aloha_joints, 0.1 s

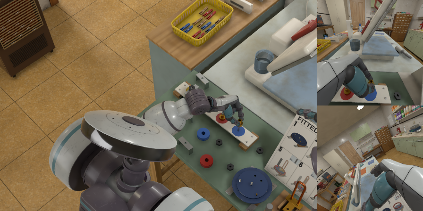R joints 58 75 -7 131 -110 62 -77, 618 -284 1386, 43 77 -47, 87 -50 -2, 119, tips 21 -14 152, 30 130 154, 6 130 155. L joints 37 21 -24 116 22 -73 58, 689 45 911, 11 -54 -83, -98 -21 1, 2, tips 22 -40 153, 25 -69 155, 9 -56 78. Torso joints 504. Camera -258 -520 2547, 39 44 -81, 68 -73 -6
[0.640, 0.369, -0.416, 2.020, 0.383, -1.277, 1.013, 0.02, 0.022, -0.040, 0.153, 0.025, -0.069, 0.155, 0.009, -0.056, 0.078, 1.013, 1.312, -0.126, 2.294, -1.913, 1.080, -1.337, 1.00, 0.021, -0.014, 0.152, 0.030, 0.130, 0.154, 0.006, 0.130, 0.155, 0.504]

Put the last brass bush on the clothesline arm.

[0.631, 0.369, -0.417, 2.016, 0.379, -1.265, 1.011, 0.00, 0.024, -0.057, 0.147, 0.027, -0.053, 0.149, 0.009, -0.056, 0.078, 1.013, 1.313, -0.125, 2.294, -1.913, 1.080, -1.337, 1.00, 0.021, -0.014, 0.152, 0.030, 0.130, 0.154, 0.006, 0.130, 0.155, 0.504]
